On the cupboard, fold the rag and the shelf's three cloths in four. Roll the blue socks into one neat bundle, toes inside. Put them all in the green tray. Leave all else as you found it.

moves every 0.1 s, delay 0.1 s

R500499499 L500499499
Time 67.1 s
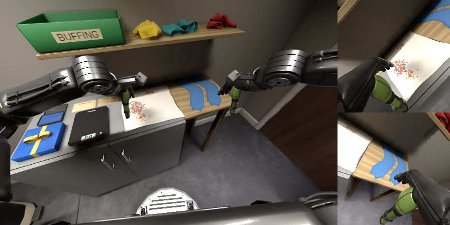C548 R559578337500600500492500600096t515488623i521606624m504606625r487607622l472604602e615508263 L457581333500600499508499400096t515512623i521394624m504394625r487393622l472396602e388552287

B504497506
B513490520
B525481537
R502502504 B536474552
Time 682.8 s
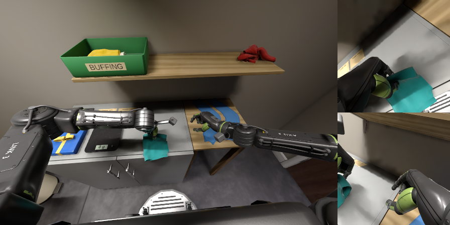C548 R532617336450583524474460588016t515525624i515569625m506543575r490540566l479539560e626561270 L481631323502597474508474404000t516460622i516444623m507455563r490457556l478458551e406567300

L493503518500500500500
L493504519e501497501
L493504519500500500500
L494504518
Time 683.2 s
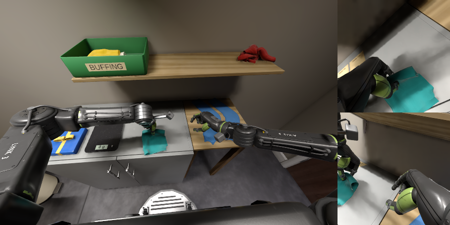C548 R532617336450583524474460588016t515525624i515569625m506543575r490540566l479539560e626561270 L478633331502596473508473404000t516460622i516444623m507455563r490457556l478458551e406566300

L495503515
L495502513499500500500
L496502509
L498501505
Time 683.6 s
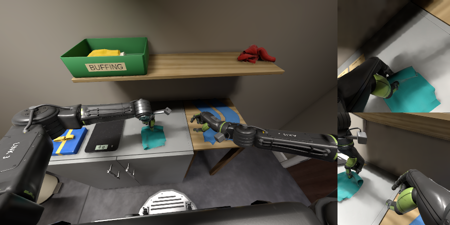C548 R532617336450583524474460588016t515525624i515569625m506543575r490540566l479539560e626561270 L475636340502596472508472404000t516460622i516444623m507455563r490457556l478458551e407567300

L498500502
hold
hold
hold
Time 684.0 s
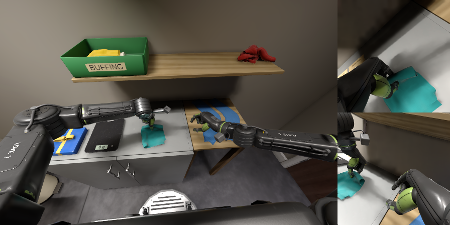C548 R532617336450583524474460588016t515525624i515569625m506543575r490540566l479539560e626561270 L475636342502596472508472404000t516460622i516444623m507455563r490457556l478458551e407567300

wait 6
L499499500499500499500
L499500502498500499500
L499501503497500500500
L500502503496500500500
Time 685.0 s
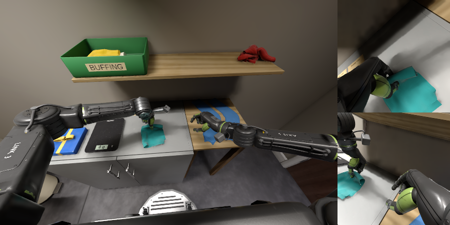C548 R532617336450583524474460588016t515525624i515569625m506543575r490540566l479539560e626561270 L475637342503595470508470405000t516460622i516444623m507455563r490457556l478458551e407567300

L499502503496500499500
L499502504496500499500
L499502505496500500500
L499503504496500500500
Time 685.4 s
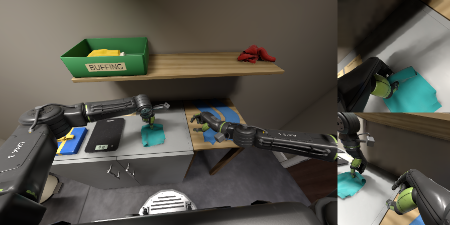C548 R532617336450583524474460588016t515525624i515569625m506543575r490540566l479539560e626561270 L475638344503593464507464407000t516460622i516444623m507455563r490457556l478458551e409568301

L499503504495500499500
L499502504495500499500
L499502504496500500500
L499502503497500500500
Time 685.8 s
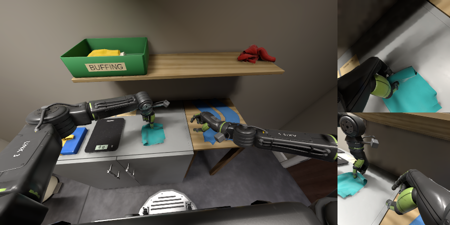C548 R532617336450583524474460588016t515525624i515569625m506543575r490540566l479539560e626561270 L475639346504590457507457410000t516460622i516444623m507455563r490457556l478458551e412568302

L499501502498500500500
L499501501498500500500
L499500501
hold
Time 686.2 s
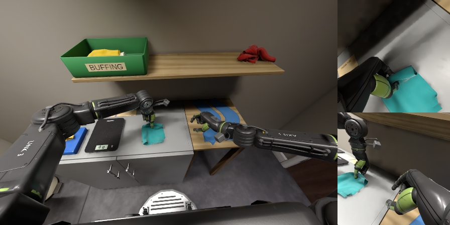C548 R532617336450583524474460588016t515525624i515569625m506543575r490540566l479539560e626561270 L474640347504589454507454412000t516460622i516444623m507455563r490457556l478458551e414569303

hold
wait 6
L499497498
L499495497502500500500
L499491495504500500500
